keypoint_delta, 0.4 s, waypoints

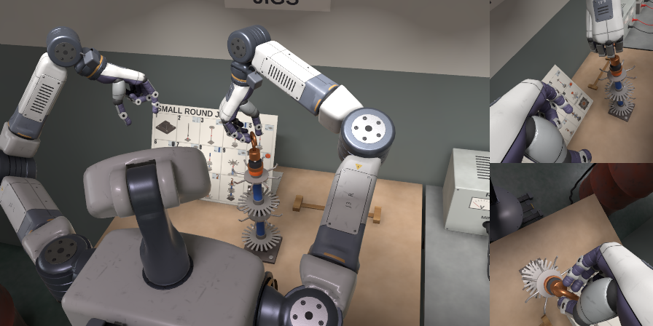R -34 658 922, 42 91 5, -90 42 -12, 14, tips 15 32 125, 21 61 125, 4 61 125, -13 61 121, -28 64 109. L -289 596 945, 15 97 -21, -81 0 -59, 36, tips 15 -12 125, 15 -82 125, 7 -44 74, -10 -41 66, -21 -39 60. Base. Camera 1075, -5 63 78, 100 8 0

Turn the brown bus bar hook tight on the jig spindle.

R504510538483497406486501453t500501499i500499500m500500501r500500500l500500500 L500500500496500497504500502t500500500i500500501m500500500l500500500 B500500500
